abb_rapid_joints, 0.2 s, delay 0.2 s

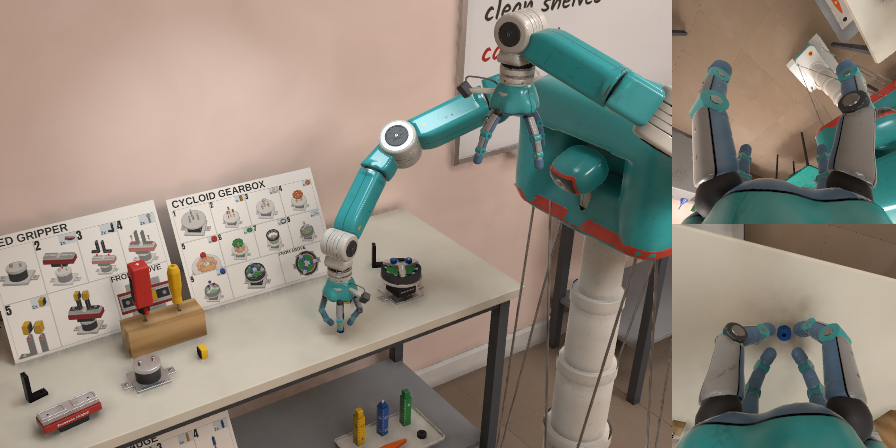R joints 60 38 -99 50 -82 49 -123, 511 -339 30, 0 1 -100, 84 -55 0, 31, tips 0 -22 123, 23 0 123, 0 22 123, -22 0 123. L joints 111 42 -63 85 -64 109 -16, 409 92 607, 0 0 -100, 0 -100 0, 126, tips 0 73 123, 73 0 123, 0 -73 123, -73 0 123. Torso joints 625. Base. Camera 1361 1102 1151, -45 -77 -45, -86 51 -1
T_ROB_R: MoveAbsJ [60.3,37.7,-99.1,50.3,-81.9,49.0,-122.9], vmax, fine, tool0;
T_ROB_R: g_MoveTo 30.7;
T_ROB_R: Set_thumb [0.0,-21.9,123.0];
T_ROB_R: Set_index [22.6,0.0,123.1];
T_ROB_R: Set_middle [0.0,22.2,123.2];
T_ROB_R: Set_ring [-22.0,0.0,123.0];
T_ROB_L: MoveAbsJ [111.2,42.1,-63.2,84.8,-64.3,109.3,-16.2], vmax, fine, tool0;
T_ROB_L: g_MoveTo 126.1;
T_ROB_L: Set_thumb [0.0,72.7,123.1];
T_ROB_L: Set_index [72.8,0.0,123.1];
T_ROB_L: Set_middle [0.0,-72.8,123.1];
T_ROB_L: Set_ring [-72.8,0.0,123.1];
Set_torso [625.1];
Set_base [0.0,0.0,0.0];

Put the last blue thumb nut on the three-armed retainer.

T_ROB_R: MoveAbsJ [57.7,33.2,-97.5,41.8,-80.4,49.1,-132.1], vmax, fine, tool0;
T_ROB_R: Set_thumb [0.0,-22.5,123.1];
T_ROB_R: Set_index [22.5,0.0,123.1];
T_ROB_R: Set_middle [0.0,22.4,122.5];
T_ROB_R: Set_ring [-22.1,0.0,123.0];
T_ROB_L: MoveAbsJ [111.2,42.0,-63.3,84.7,-64.3,109.3,-16.2], vmax, fine, tool0;
Set_base [-0.1,0.0,0.0];
